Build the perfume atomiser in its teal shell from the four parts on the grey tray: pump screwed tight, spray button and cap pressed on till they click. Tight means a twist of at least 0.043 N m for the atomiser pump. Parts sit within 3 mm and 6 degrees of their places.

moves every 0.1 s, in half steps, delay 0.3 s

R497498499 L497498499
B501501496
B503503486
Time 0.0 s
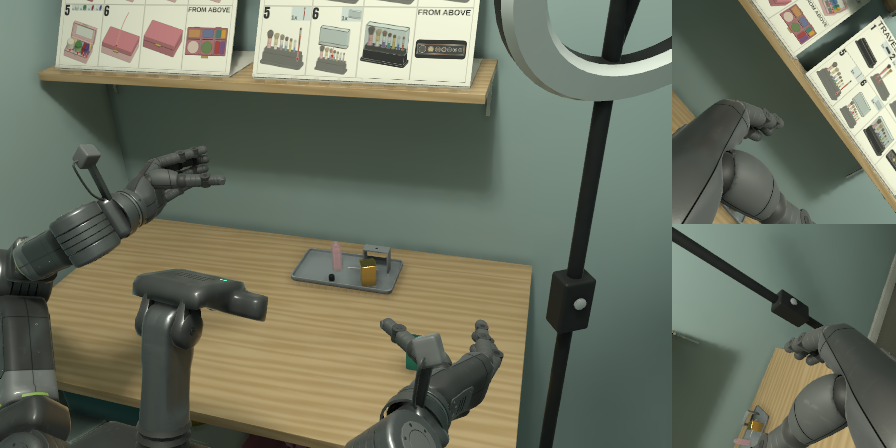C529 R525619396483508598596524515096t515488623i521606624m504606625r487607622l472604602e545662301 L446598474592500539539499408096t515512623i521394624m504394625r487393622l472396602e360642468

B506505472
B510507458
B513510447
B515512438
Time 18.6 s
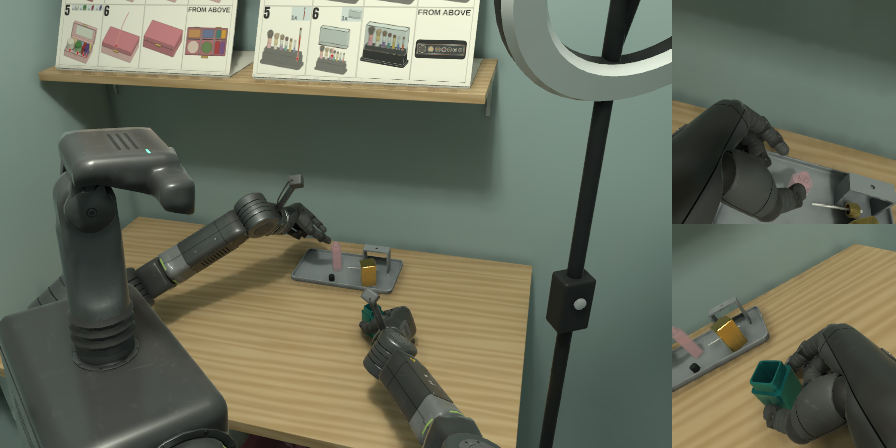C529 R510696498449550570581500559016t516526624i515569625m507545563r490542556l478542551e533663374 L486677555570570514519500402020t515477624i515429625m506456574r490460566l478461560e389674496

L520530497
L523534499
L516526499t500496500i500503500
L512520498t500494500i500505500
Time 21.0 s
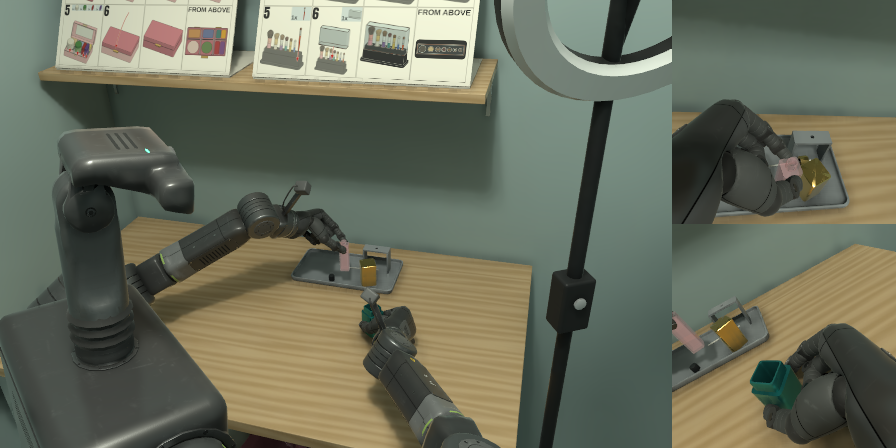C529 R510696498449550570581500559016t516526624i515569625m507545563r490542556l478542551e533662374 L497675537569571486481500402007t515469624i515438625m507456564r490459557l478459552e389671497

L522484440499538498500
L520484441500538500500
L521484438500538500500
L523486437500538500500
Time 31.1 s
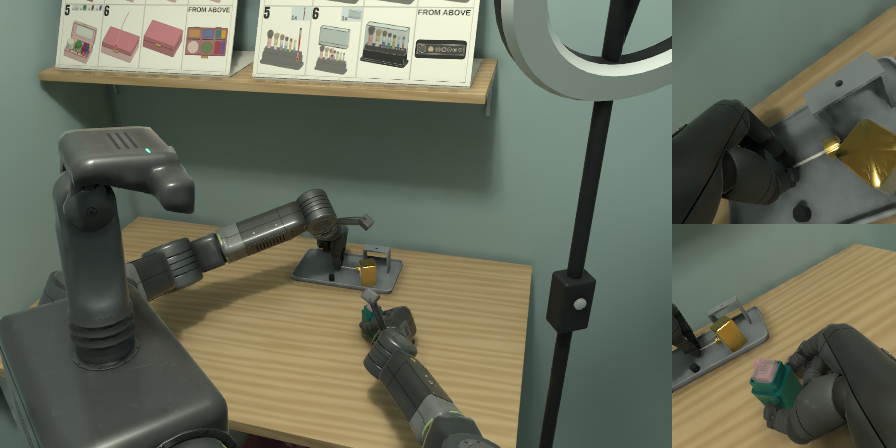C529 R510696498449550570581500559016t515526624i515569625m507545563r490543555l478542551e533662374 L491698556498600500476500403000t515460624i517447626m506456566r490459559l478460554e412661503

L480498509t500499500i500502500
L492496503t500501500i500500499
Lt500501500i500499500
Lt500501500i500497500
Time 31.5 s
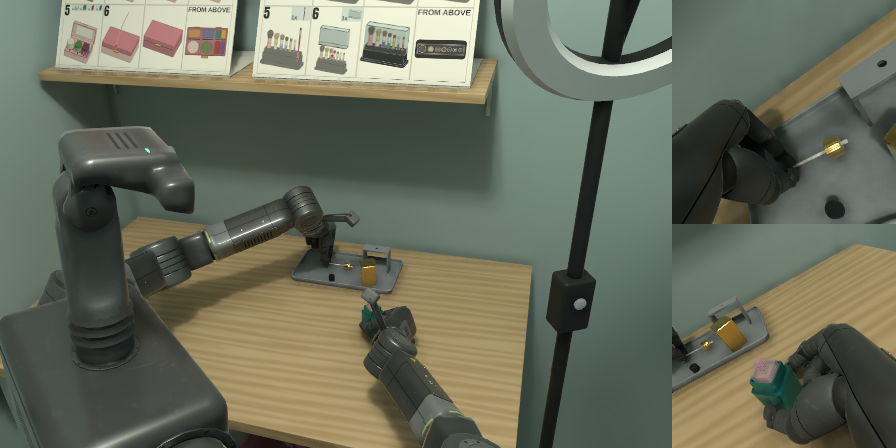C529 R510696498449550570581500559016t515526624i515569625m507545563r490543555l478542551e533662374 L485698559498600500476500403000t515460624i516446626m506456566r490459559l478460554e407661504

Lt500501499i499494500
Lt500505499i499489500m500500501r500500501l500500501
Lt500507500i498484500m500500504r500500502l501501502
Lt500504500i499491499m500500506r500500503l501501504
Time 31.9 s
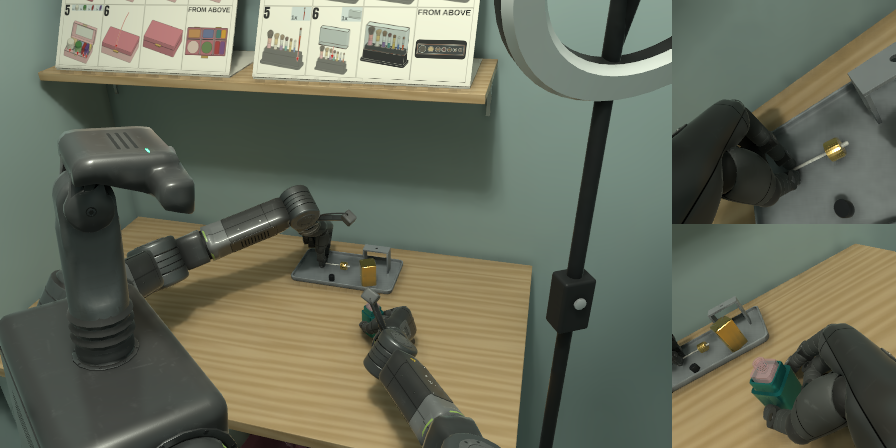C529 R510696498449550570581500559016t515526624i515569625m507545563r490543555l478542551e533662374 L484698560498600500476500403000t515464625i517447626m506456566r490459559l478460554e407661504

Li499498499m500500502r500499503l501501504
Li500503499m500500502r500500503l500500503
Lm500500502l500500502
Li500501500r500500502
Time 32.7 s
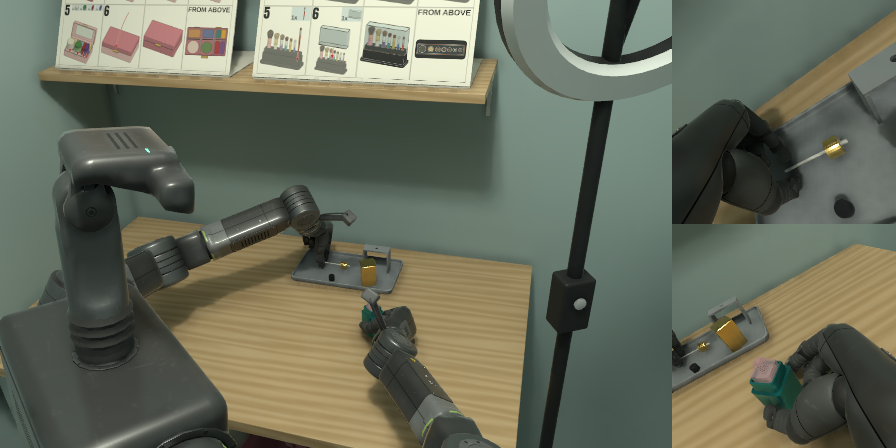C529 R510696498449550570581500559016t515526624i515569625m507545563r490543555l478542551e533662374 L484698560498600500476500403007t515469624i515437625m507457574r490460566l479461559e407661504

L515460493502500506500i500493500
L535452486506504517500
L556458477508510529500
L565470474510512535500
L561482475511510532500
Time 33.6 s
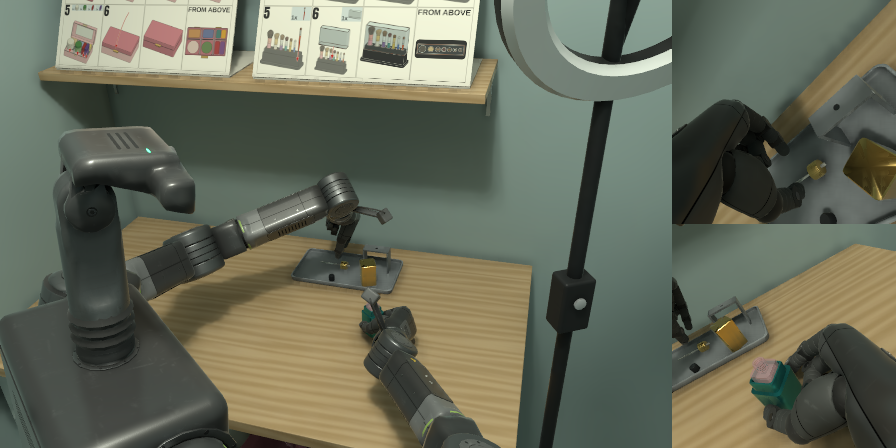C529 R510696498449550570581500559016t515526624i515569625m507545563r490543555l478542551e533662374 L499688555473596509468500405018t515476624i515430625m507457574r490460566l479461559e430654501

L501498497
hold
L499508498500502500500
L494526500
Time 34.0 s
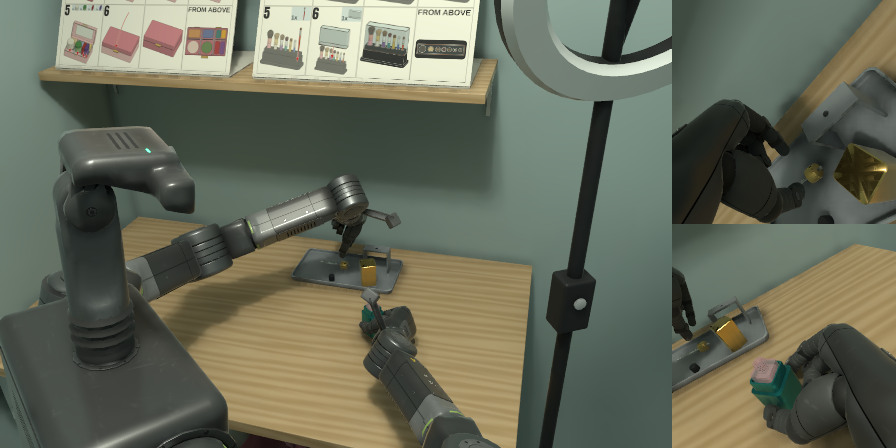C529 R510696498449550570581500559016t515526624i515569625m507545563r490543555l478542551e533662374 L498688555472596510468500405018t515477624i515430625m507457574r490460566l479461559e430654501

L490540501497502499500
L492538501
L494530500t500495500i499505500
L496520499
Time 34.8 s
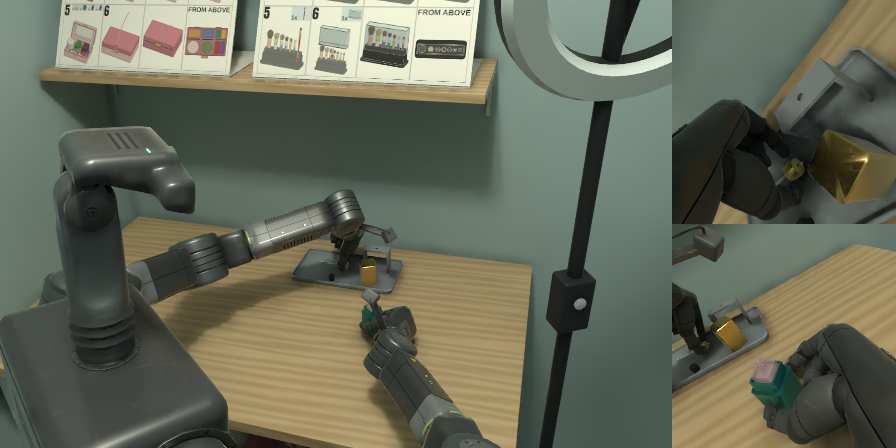C529 R510696498449550570581500559016t515526624i515569625m507545563r490543555l478542551e533662374 L497699555473596509466499406011t515472624i515434625m507457574r490460566l479461559e427658501

Lt500497500i500506500
Lt500501500i500502499
Lt500496499i501506498
Lt501491498i502509497m500500497r500500498l500500498
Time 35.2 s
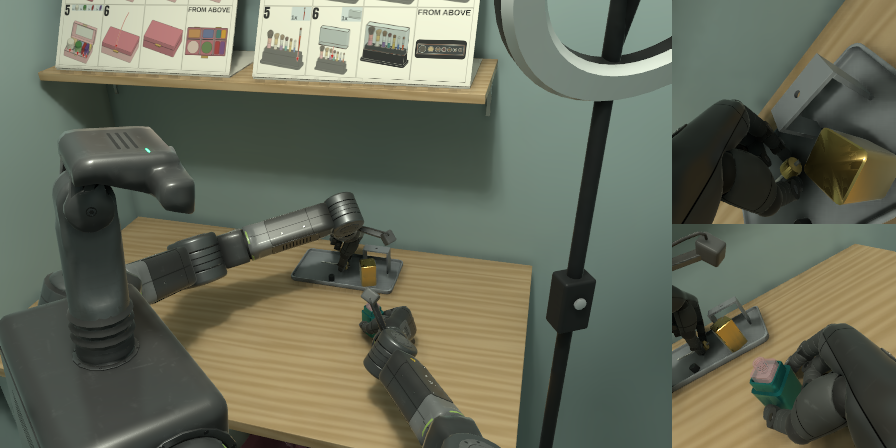C529 R510696498449550570581500559016t515526624i515569625m507545563r490543555l478542551e533662374 L497698556473596509466499406007t515470624i515438626m507457574r490460566l479461559e427657501

Lt502488497i502511497r500500497l501500497
Lt501489497m500500497r500500497e499494504
Lt501488497i501512497m500500497r500500497l501499497e497478509
Li502512496m500500497r500500497e496468512
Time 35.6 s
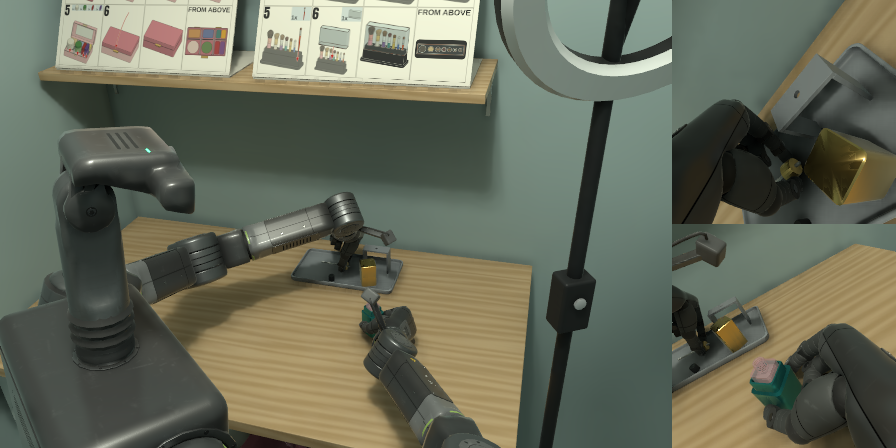C529 R510696498449550570581500559016t515526624i515569625m507545563r490543555l478542551e533662374 L497699556473596509467499406006t515469624i516440625m507457572r490460565l479461558e427657501

Lm500500497r500500497l500500498e496464512
Lt501490497i502510496m500500497r500500497l500500498e497464511
Lt501491497i501509497m500500497l500500498e499462511
Lt501489497i501510497m500500497r500499498l500499498e501462508
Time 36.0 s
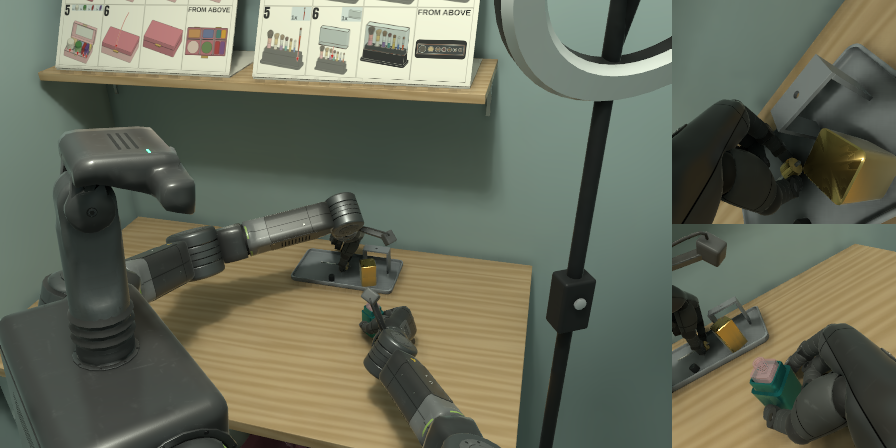C529 R510696498449550570581500559016t515526624i515569625m507545563r490543555l478542551e533662374 L497698556473596509467500406005t515469624i516441626m507456568r490460560l479460554e426652503

Lt501493498i501506498m500500497e503462508
Lt501492498i501508498m500499498l500499499e504464505
Lt501493498i501507498r499499499e506464504
Lt501494499i501505499r499498499e507466502
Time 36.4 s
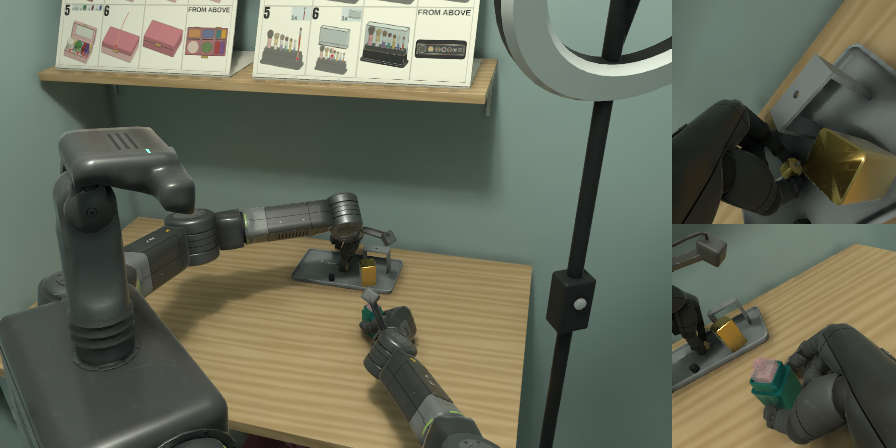C529 R510696498449550570581500559016t515526624i515569625m507545563r490543555l478542551e533662374 L497699555473596509467499406006t515469624i516440625m507456565r490460558l479459552e426643505

Lm500500502r500499500l500500501
Lt501492498i501506498r500499501
Lt501494498i501505498r500500501
Lt501492498i501506498
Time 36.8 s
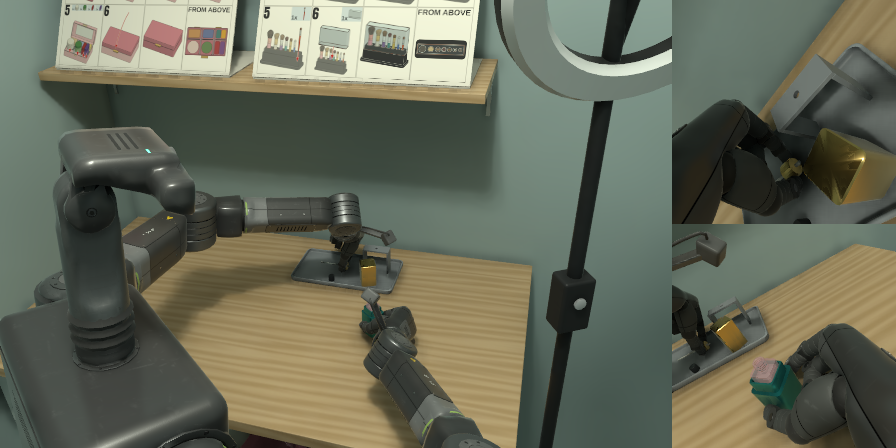C529 R510696498449550570581500559016t515526624i515569625m507545563r490543555l478542551e533662374 L497698556473596509467499406007t515470624i516440626m507455563r490458557l478459552e426637506

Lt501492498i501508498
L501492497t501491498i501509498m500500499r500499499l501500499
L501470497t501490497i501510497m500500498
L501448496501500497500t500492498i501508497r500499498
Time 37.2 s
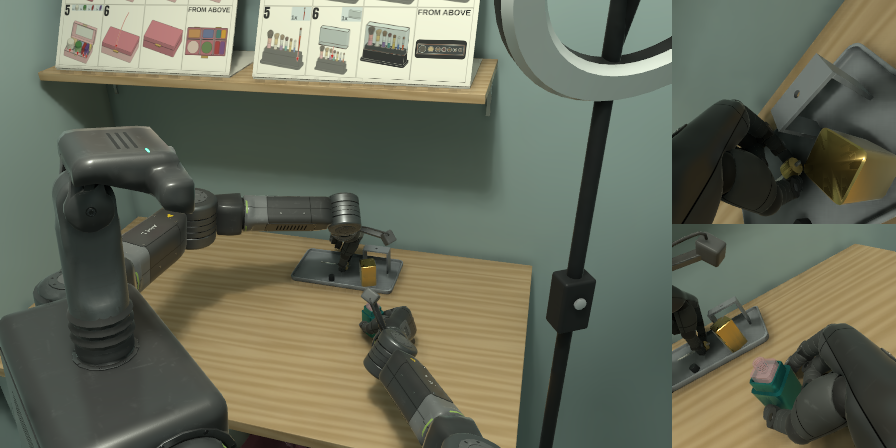C529 R510696498449550570581500559016t515526624i515569625m507545563r490543555l478542551e533662374 L497698556473596509467499406006t515469624i516440625m507455565r490458558l478459553e426637506

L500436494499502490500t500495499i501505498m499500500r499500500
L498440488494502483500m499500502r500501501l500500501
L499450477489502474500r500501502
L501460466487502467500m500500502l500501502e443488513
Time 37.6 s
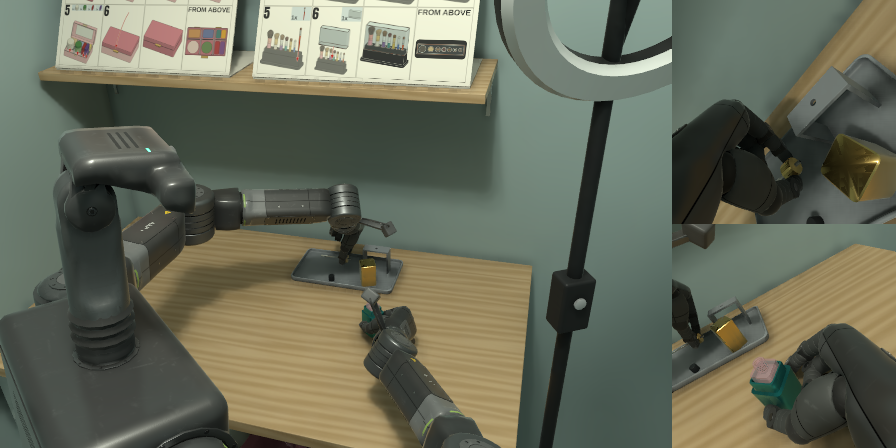C529 R510696498449550570581500559016t515526624i515569625m507545563r490543555l478542551e533662374 L497689555477597508466500406007t515469624i516440625m506455564r490457557l479459552e424634507

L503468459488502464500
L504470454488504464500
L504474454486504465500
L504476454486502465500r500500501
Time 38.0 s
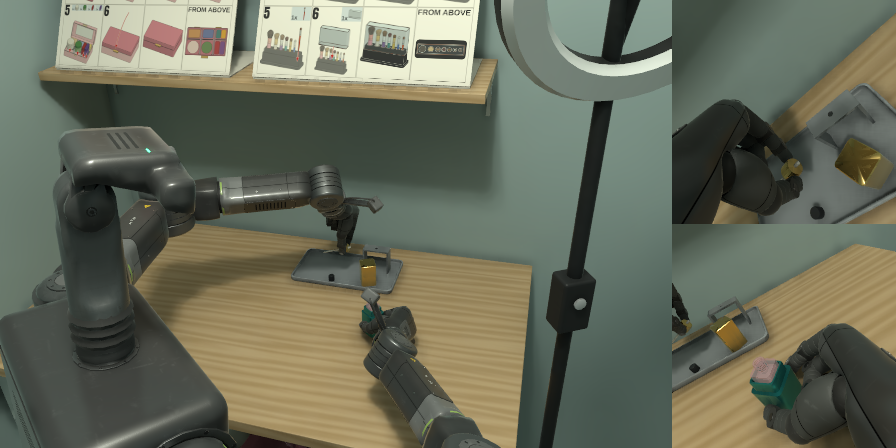C529 R510696498449550570581500559016t515526624i515569625m507545563r490543555l478542551e533663374 L498682549498600501465500406007t515469624i516440625m506456566r490458559l478460554e412631509

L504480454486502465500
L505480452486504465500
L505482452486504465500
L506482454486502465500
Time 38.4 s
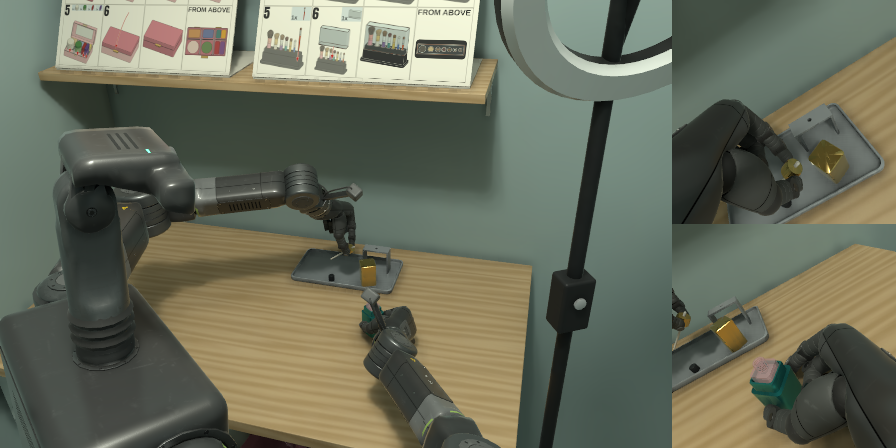C529 R510696498449550570581500559016t515526624i515569625m507545563r490543555l478542551e533662374 L500677538527596490463501407007t515469624i516440625m506456566r490458560l478460554e400633510

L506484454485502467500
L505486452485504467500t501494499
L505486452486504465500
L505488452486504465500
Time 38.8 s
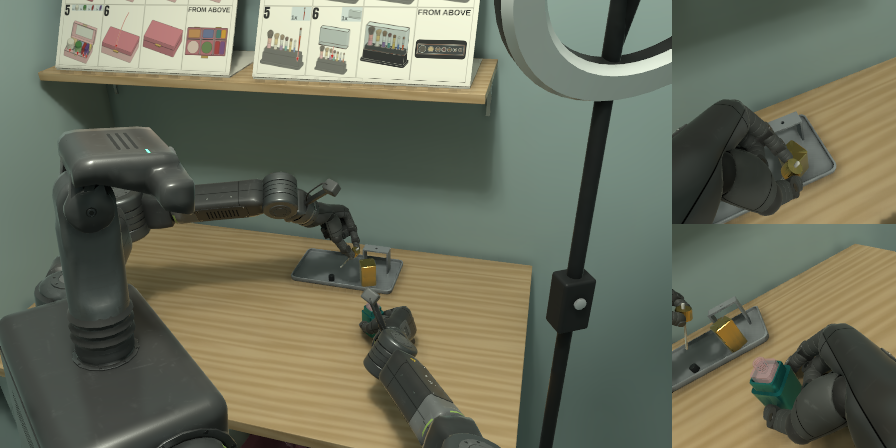C529 R510696498449550570581500559016t515526624i515569625m507545563r490543555l478542551e533662374 L503673528550584480461501408007t515469624i516440625m506456566r490458560l478460554e391636509

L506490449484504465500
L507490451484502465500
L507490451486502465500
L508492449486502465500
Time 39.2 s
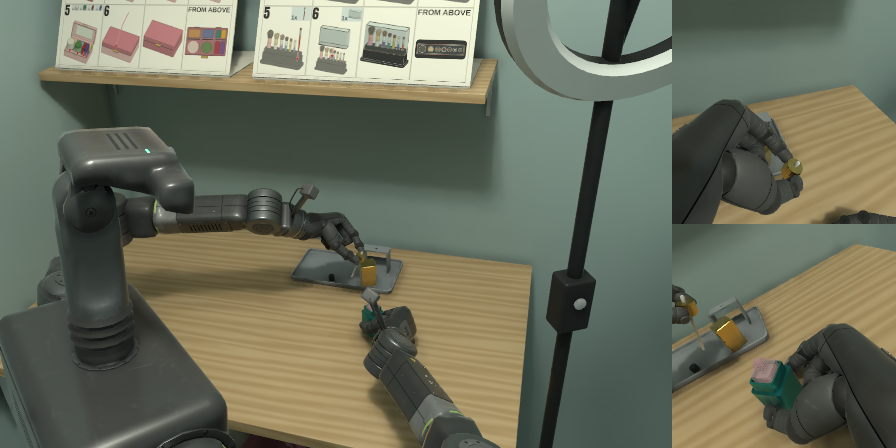C529 R510696498449550570581500559016t515526624i515569625m507545563r490543555l478542551e533662374 L504670518567568472459502409006t515469625i516440625m506456566r490458560l478460554e383638507

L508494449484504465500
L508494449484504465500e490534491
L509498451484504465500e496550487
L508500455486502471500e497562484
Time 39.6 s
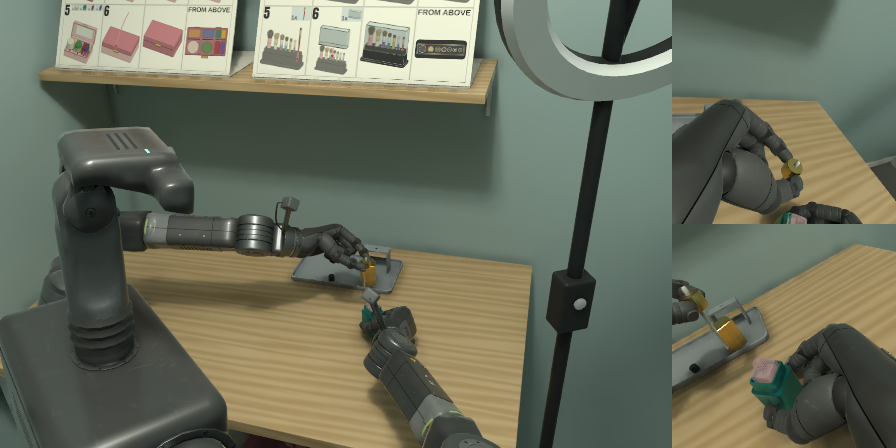C529 R510696498449550570581500559016t515526624i515569625m507545563r490543555l478542551e533662374 L507668508581545464458503409006t515469625i516440625m506456566r490458560l478460554e379644505

L504502475492500484500t501493498i501506499
Lt501494498i501505499
L499496498499500498500
Lt500495499
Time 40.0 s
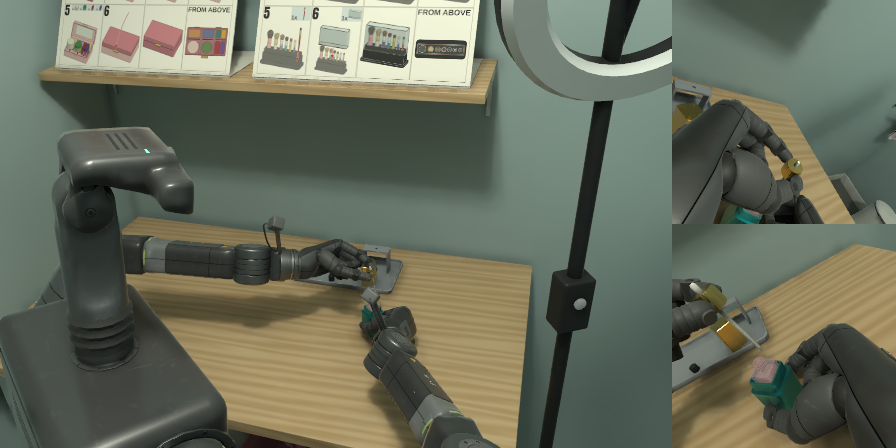C529 R510696498449550570581500559016t515526624i515569625m507545563r490543555l478542551e533663374 L509668499588526460458503410006t515469624i516439626m506456566r490458560l478460554e379654503

hold
L500496500501500504500
L502496499504500511500
L501496497509500520500
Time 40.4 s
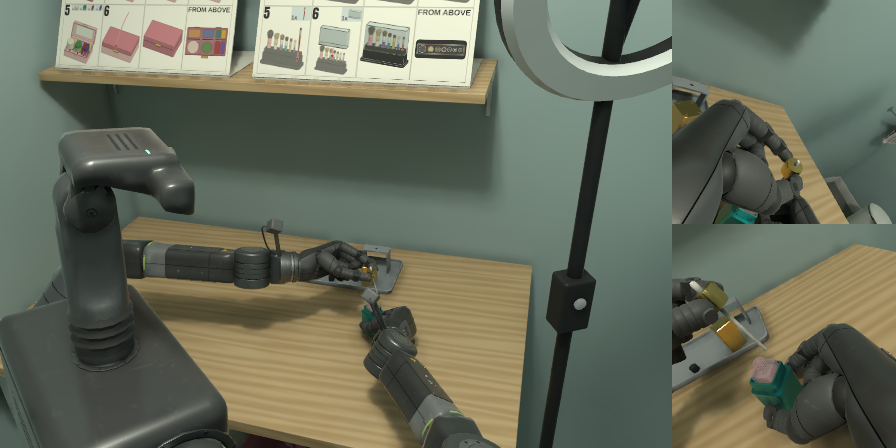C529 R510696498449550570581500559016t515526624i515569625m507545563r490543555l478542551e533663374 L508667499588525459457503410006t515469624i516439626m506456566r490458560l478460554e378654503

L501496497510500524500
L499496498508500523500
L499498498504500513500t501495498
hold
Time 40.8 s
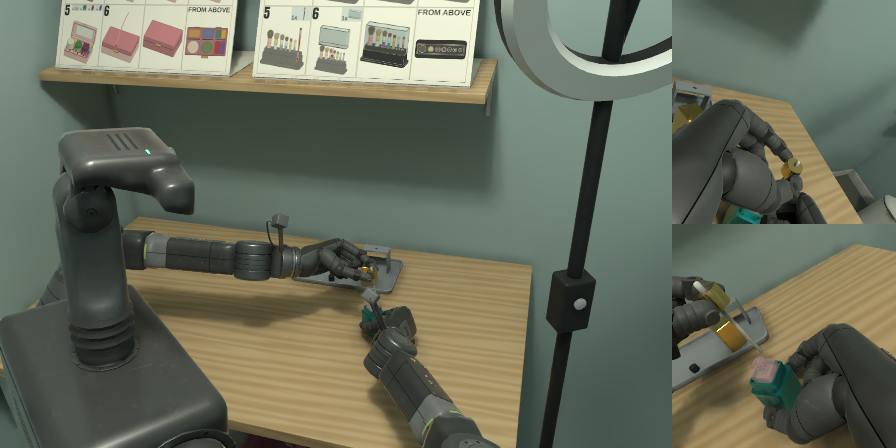C529 R510696498449550570581500559016t515526624i515569625m507545563r490543555l478542551e533663374 L509668500584537461457502410006t515469624i516439626m506456566r490458560l478460554e380648505

L499498496
hold
L499498498
L499504498
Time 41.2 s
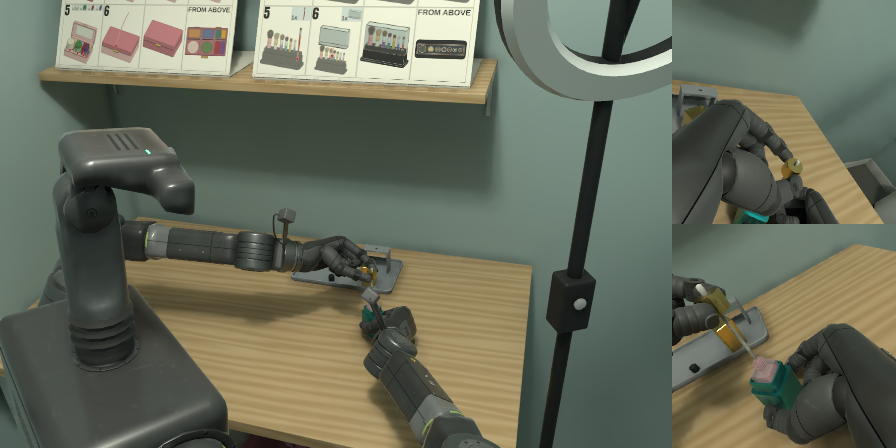C529 R510696498449550570581500559016t515526624i515569625m507545563r490543555l478542551e533663374 L508668500582543462457501410006t516469624i516439626m506456566r490458560l478460554e381646506

L499510498
L501514497
L501520497
L499528498
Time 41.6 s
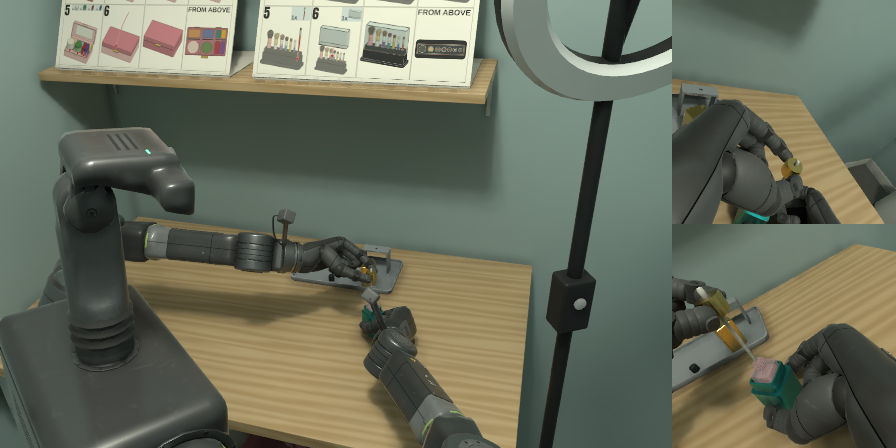C529 R510696498449550570581500559016t515526624i515569625m507545563r490543555l478542551e533663374 L508669500582542462457501410006t516469624i516439626m506456566r490458560l478460554e381647505

L499534498
L499536498
L501532496
L499518498
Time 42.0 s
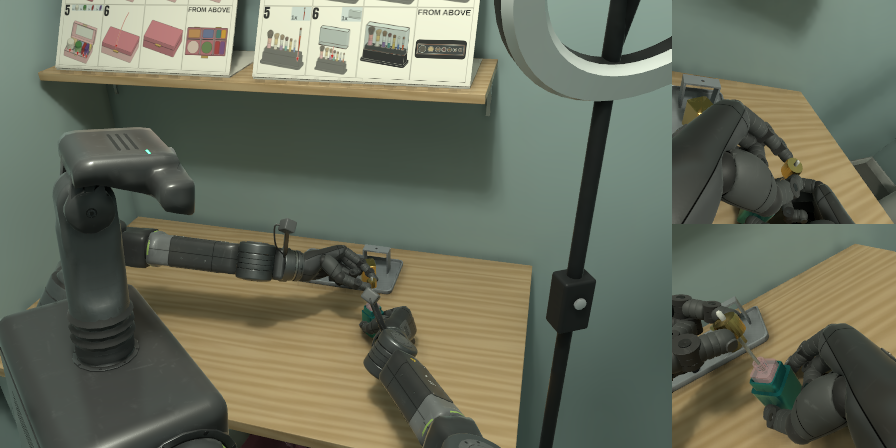C529 R510696498449550570581500559016t515526624i515569625m507545563r490543555l478542551e533663374 L508675500582543462457501410006t516469624i516439626m506456566r490458560l478460554e381650505

L499504498
hold
hold
hold
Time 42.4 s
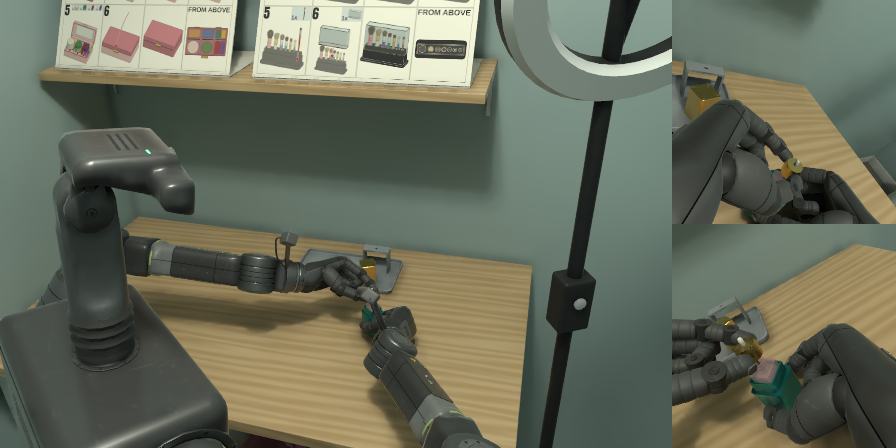C529 R510696498449550570581500559016t515526624i515569625m507545563r490543555l478542551e533663374 L508680500582542462457501410006t516469624i516439626m506456566r490458560l478460554e381653504

L501504497498500501500
L501508497496500501500
L499510498496500501500
L499508498e502498499
L499508498e502500499
L501508497e502504499
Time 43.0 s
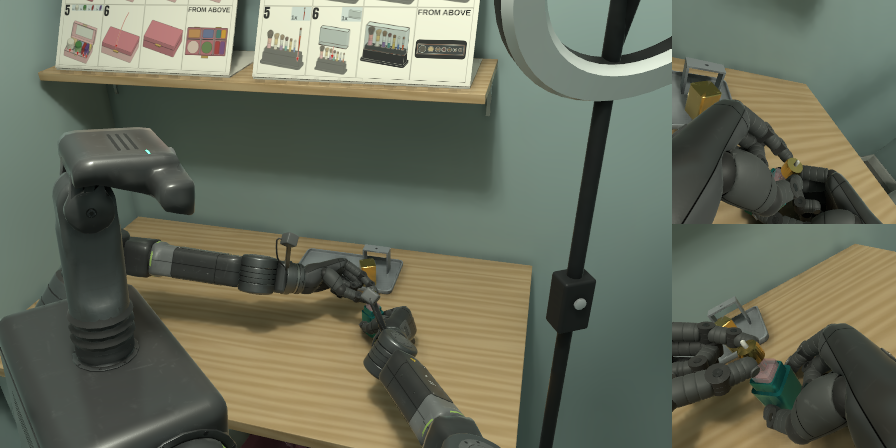C529 R510696498449550570581500559016t515526624i515569625m507545563r490543555l478542551e533663374 L509681500582542461457499410006t516469624i516439626m506456566r490458560l478460554e382653504

hold
L499502498
R499498498 L499498498t500493499i500508498r500500499
Lm500500499l500499499
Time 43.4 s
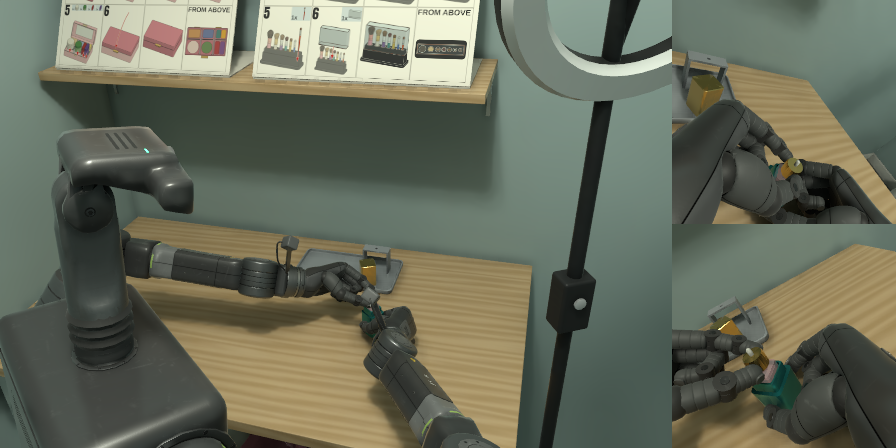C529 R510696498449550570581500559016t515526624i515569625m507545563r490543555l478542551e533662374 L509683500582542461457499410006t516469624i516439626m506456566r490458560l478460554e382653504

Lr500499498
Rt501520494i503478493 Lm500500499l500499498
Lt501492498m500500499
hold
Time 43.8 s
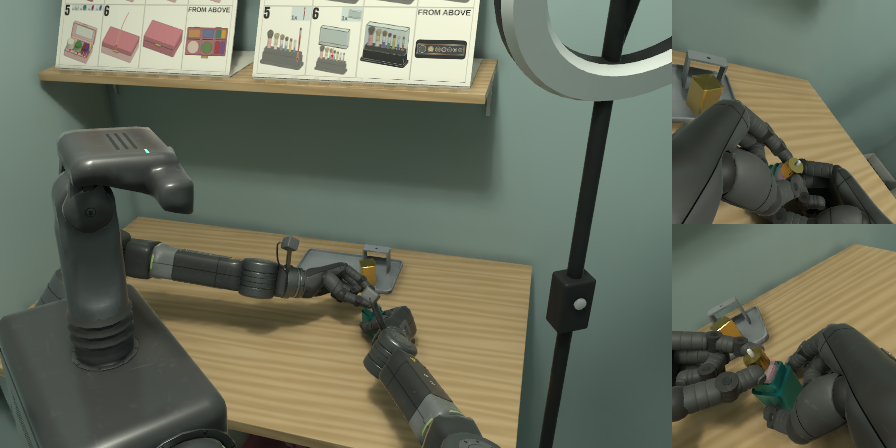C529 R510696498449550570581500558016t515526624i515569625m507545563r490543555l478542551e533662374 L509683500582542461457499410006t516469624i515440626m506456566r490458559l478459553e382653504

Lt501494498i501506498
Lt500498500i500502500
Lt500501500i500499500
Lt500501500i500499500
Lt500502500i500498500m500500501
Lt500502500i500498500
Lt499505500i499493500m500500502r500501501l500500501
Lt499504500i499494499m500499503r500502504l500500503
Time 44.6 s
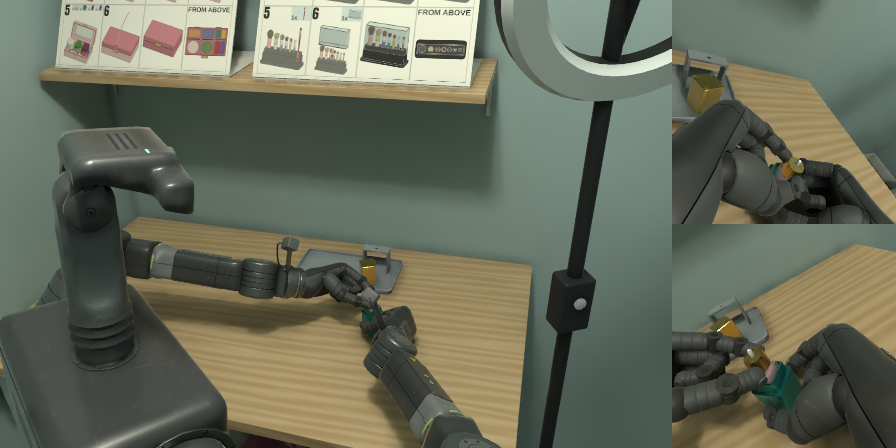C529 R510696498449550570581500559016t515526624i515569625m507545563r490543555l478542551e533662374 L509684500582542461457498410009t516471624i516438626m506456565r490457558l478459552e382653504

Lt499502500m500499504r500500504l501502505
Li500499500m500501506r500500504l501501503
L499496498r500500503l500500502
L501492497506494511500i500501500m500501504l500500502
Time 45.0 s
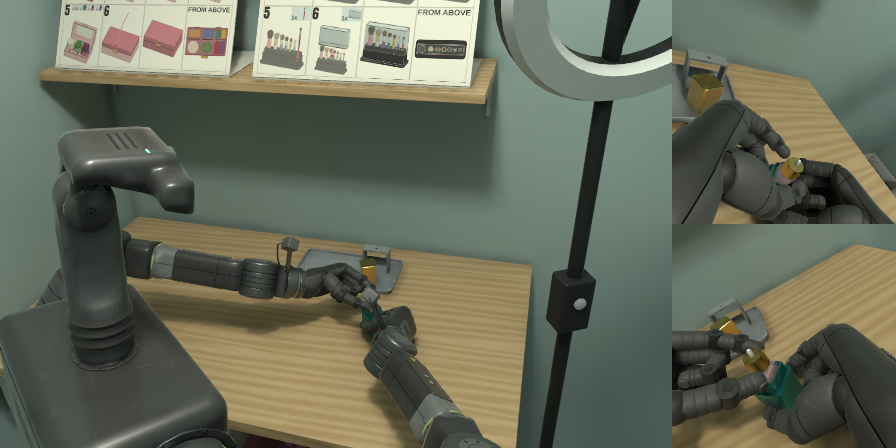C529 R510696498449550570581500559016t515526624i515569625m507545563r490543555l478542551e533662374 L509684500582542461457499410017t515475625i515432625m506455569r490458561l478460556e382653504

L503488495512488523500r500500502
L504488492513484532500
L502490493513484533500r500501501l500500501
L502490493513484533500r500501501
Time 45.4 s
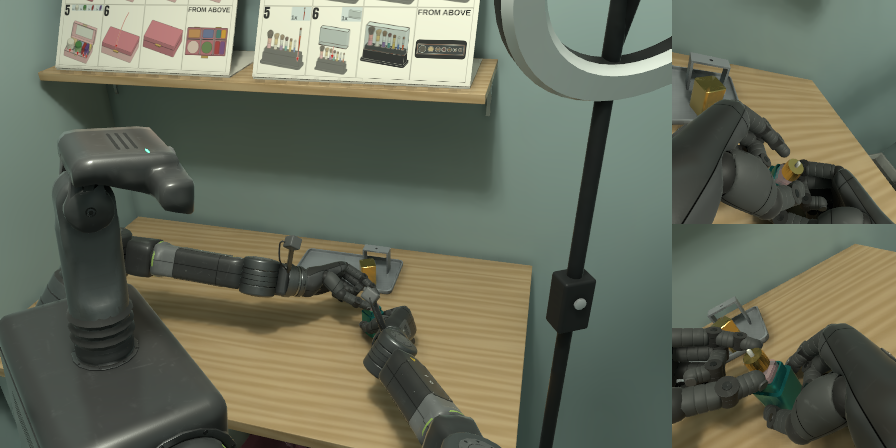C529 R510696498449550570581500558016t515526624i515569625m507545563r490543555l478542551e533662374 L509683500579553468463499407015t515475625i515432625m507457574r490459564l478460558e384651505

L504492492511486532500r500501501
L504494494509486533500l501501501
L505494496509484533500
L504492494509484533500e571484504
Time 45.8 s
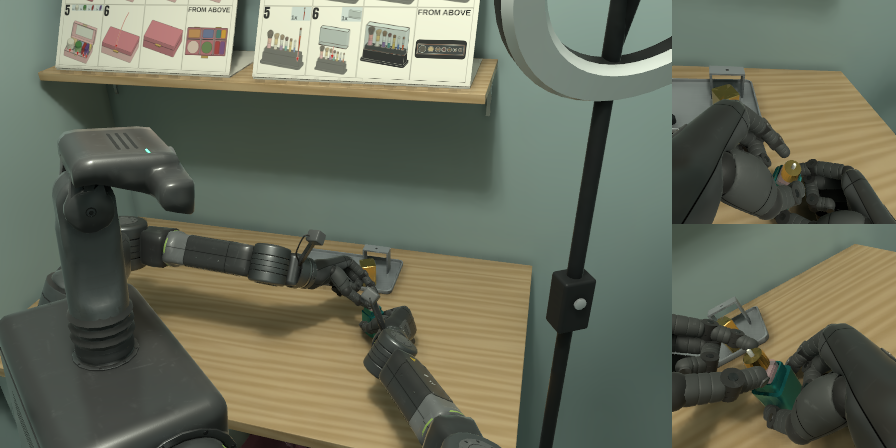C529 R510696498449550570581500558016t515526624i515569625m507545563r490543555l478542551e533662374 L509682499566572481473499404015t515475625i515432625m507456574r490460566l478460559e394649507

L504492494507484534500
L505494496508484535500
L507496496505484534500
L507494496503484535500
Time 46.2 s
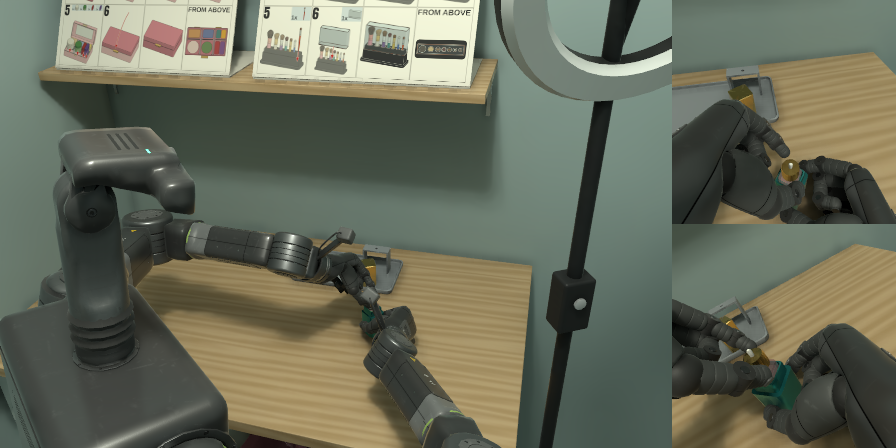C529 R510696498449550570581500559016t515526624i515569625m507545563r490543555l478542551e533662374 L509682499548587492485499401015t515475625i515432625m507456574r490460566l479461560e408646508

L505494496503484535500
L505496496503486535500
L507500496503486533500
L507500496501484534500e564472478
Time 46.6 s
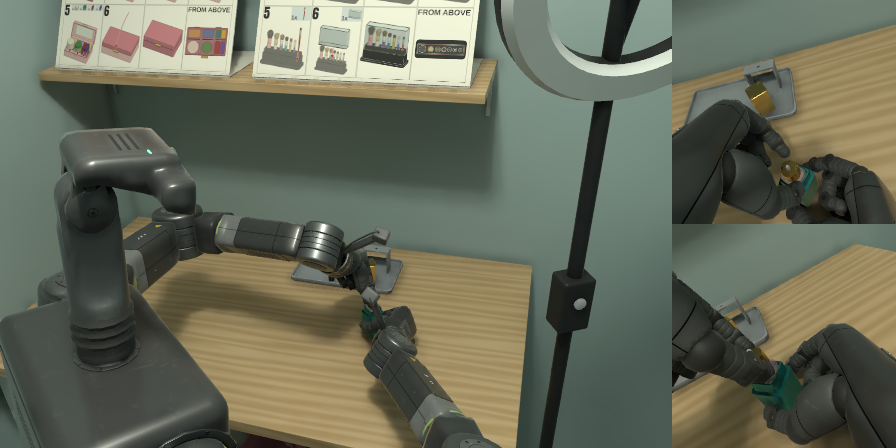C529 R510696498449550570581500559016t515526624i515569625m507545563r490543555l478542551e533662374 L510682499524597499497499400015t515475625i515432625m507456574r490460566l479461560e423644506

L505500496500486532500t500497500i500503500e558462478
L503496497500490519500t500494500i500505500
L501498497500494506500i500505500e515482495
L497498499501498502500t500495500i501505500
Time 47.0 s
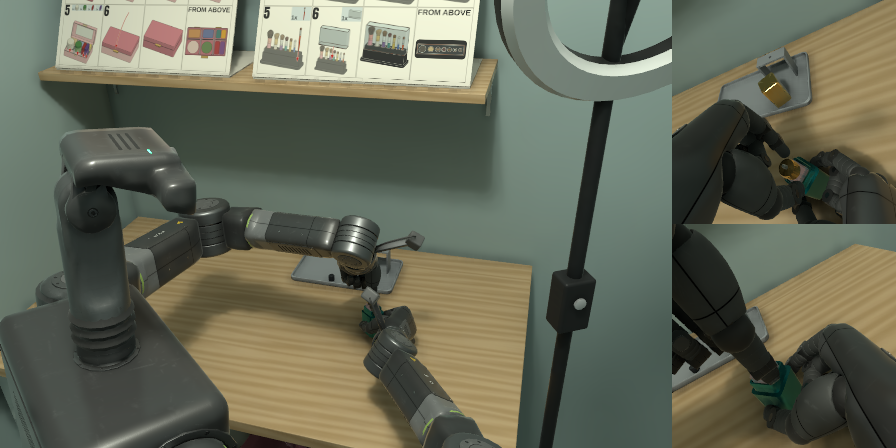C529 R510696498449550570581500559016t515526624i515569625m507545563r490543555l478542551e533662374 L510682499502600500507500400013t515473625i515433626m507456574r490460566l479461560e437638502

L499496498500510500500t500495500i501505500e495482504
L499498498500548500500t500500499e462482519
L500498500500586500500t500494498i500506498
R499498498 L498498501500606500500t501488496i501511496m500500497r500500497l500500498
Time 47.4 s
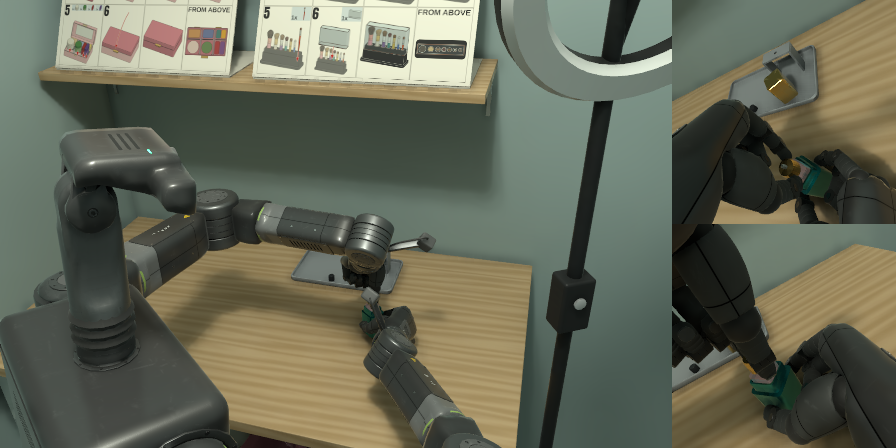C529 R510696498449550570581500559016t515526624i515569625m507545563r490543555l478542551e533662374 L510682499500600500506500400007t515469625i516438626m507456574r490460566l479461560e438635501

L497498499499610498500t501483495i502515495
L499498498499612498500m500500497r500500497l501500497
L499496498499610498500m500500497r500500497
L500496500499600498500i503515494m500500497r500500497l501499497
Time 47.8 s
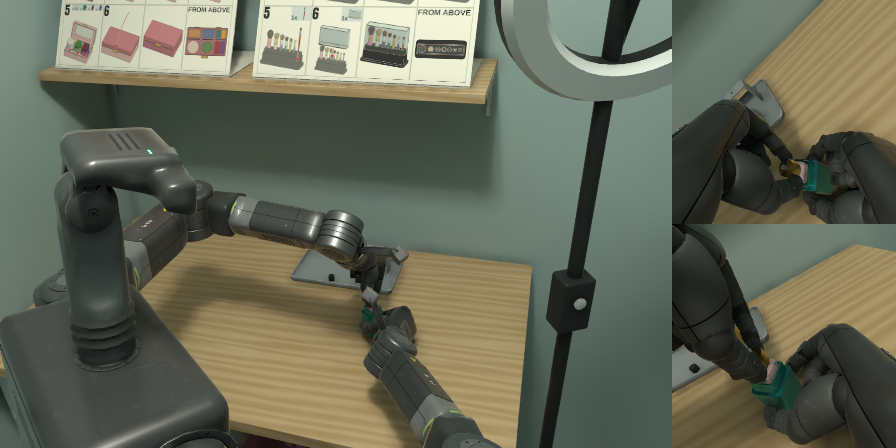C529 R510696498449550570581500558016t515526624i515569625m507545563r490543555l478542551e533662374 L510682499499600500440499420005t516468624i516440625m507456572r490460564l479461558e421633508

L500498500499590498500m500500497r500500497
L502498499499586498500
L502496499499584498500m500500497r500499497l500500498
L502496499499586498500
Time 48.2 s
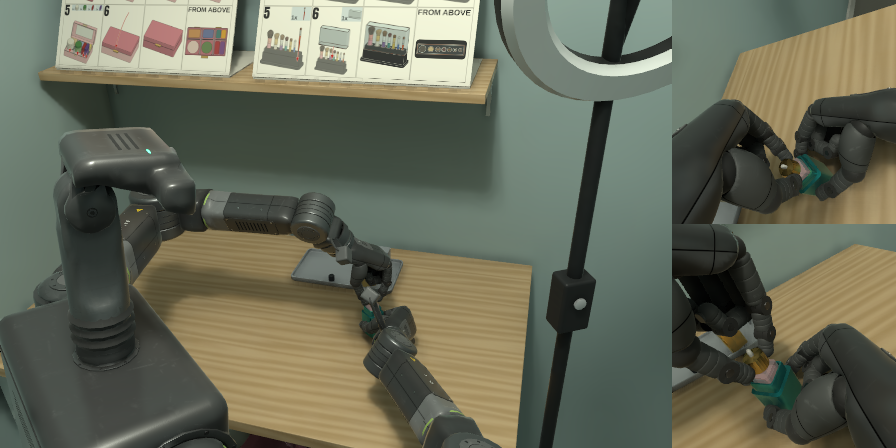C529 R510696498449550570581500558016t515526624i515569625m507545563r490543555l478542551e533662374 L510682499499600500402499481005t516468624i516440625m507456568r490460560l479460555e409635509

L501498497500590500500m500500497l500500498e538506494
L501498497500594500500
L501498497500600500500m500499498r499499499l500499499
L499500496500604500500e593506475
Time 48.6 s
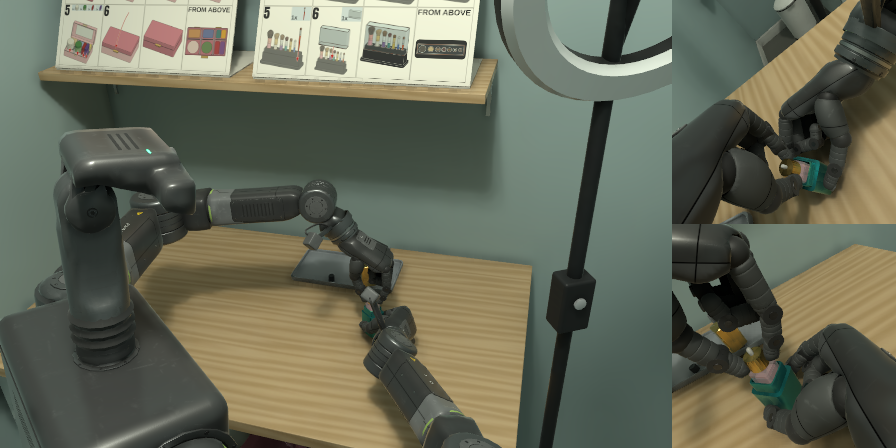C529 R510696498449550570581500558016t515526624i515569625m507545563r490543555l478542551e533662374 L510682499499600500410500543005t516468624i516440625m507456565r491459558l479460552e413637509

L499498498502608499500
L501498497502612499500r500499499l500499499
L501496496500588500500t501492498i501508498
L499496496501546502500t499500500i500501500r500501500l500501500
